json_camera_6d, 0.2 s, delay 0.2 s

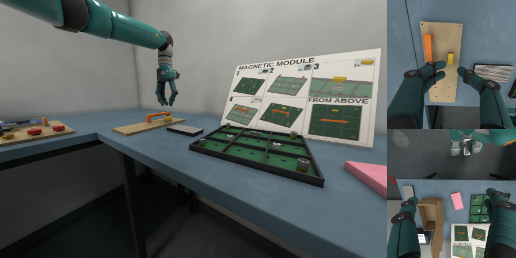R 232 -137 -47, 0 96 27, -84 -14 52, 126, tips 0 -75 146, 12 74 147, -12 74 147. L -116 -120 576, 0 96 27, 80 16 -58, 21, tips 0 20 145, 12 -18 147, -12 -19 147. Base. Head 33 16. Camera 940, 0 -96 -27
{"right": {"position": [0.232, -0.137, -0.047], "rotation": [-0.538, 0.229, -0.811, -0.843, -0.145, 0.519], "gripper": 0.126, "thumb": [0.000, -0.075, 0.146], "index": [0.012, 0.074, 0.147], "middle": [-0.012, 0.074, 0.147]}, "left": {"position": [-0.116, -0.120, 0.576], "rotation": [0.600, -0.220, 0.769, 0.800, 0.162, -0.578], "gripper": 0.021, "thumb": [0.000, 0.020, 0.145], "index": [0.012, -0.018, 0.147], "middle": [-0.012, -0.019, 0.147]}, "base": [0.000, 0.000, 0.000], "head": [0.569, 0.273]}

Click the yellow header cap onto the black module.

{"right": {"position": [0.232, -0.137, -0.047], "rotation": [-0.539, 0.228, -0.811, -0.842, -0.145, 0.519], "gripper": 0.126, "thumb": [0.000, -0.075, 0.146], "index": [0.012, 0.074, 0.147], "middle": [-0.012, 0.074, 0.147]}, "left": {"position": [-0.118, -0.100, 0.584], "rotation": [0.602, -0.222, 0.767, 0.799, 0.167, -0.578], "gripper": 0.022, "thumb": [0.000, 0.020, 0.145], "index": [0.012, -0.018, 0.147], "middle": [-0.012, -0.018, 0.146]}, "base": [0.000, 0.000, 0.000], "head": [0.566, 0.272]}
